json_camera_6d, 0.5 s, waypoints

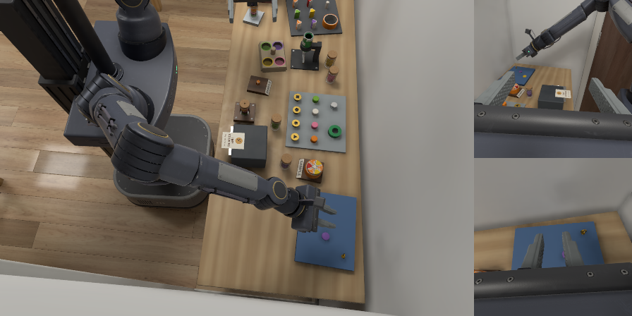R 250 162 897, 79 35 50, -17 91 -37, 27. L 45 -397 945, 0 95 -31, -100 1 3, 110. Base. Camera 1033, -2 -38 -92
{"right": {"position": [0.250, 0.162, 0.897], "rotation": [0.589, -0.204, -0.782, -0.172, 0.914, -0.368], "gripper": 0.027}, "left": {"position": [0.045, -0.397, 0.945], "rotation": [-0.037, -0.313, -0.949, -0.999, 0.014, 0.034], "gripper": 0.110}, "base": [0.000, 0.000, 0.000]}

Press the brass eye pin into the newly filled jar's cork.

{"right": {"position": [0.296, 0.253, 0.908], "rotation": [0.614, -0.214, -0.760, -0.150, 0.913, -0.378], "gripper": 0.027}, "left": {"position": [0.045, -0.397, 0.945], "rotation": [-0.038, -0.314, -0.949, -0.999, 0.013, 0.035], "gripper": 0.110}, "base": [-0.001, -0.001, 0.000]}
